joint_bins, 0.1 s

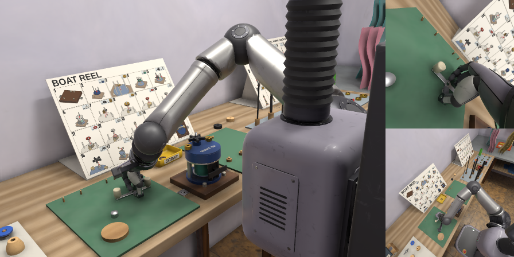R joints 123 12 51 113 -109 -61 115, 472 35 -2, 0 0 -100, 99 -15 0, 9, tips 15 24 90, 15 55 91, 5 36 62, -9 34 55. Torso joints 598. Base. Camera -158 409 429, 69 -64 -35, -69 -72 -5

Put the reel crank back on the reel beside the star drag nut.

128 128 128 128 128 128 128 19 128 128 128 128 127 128 128 128 128 128 128 128 128 128 128 128
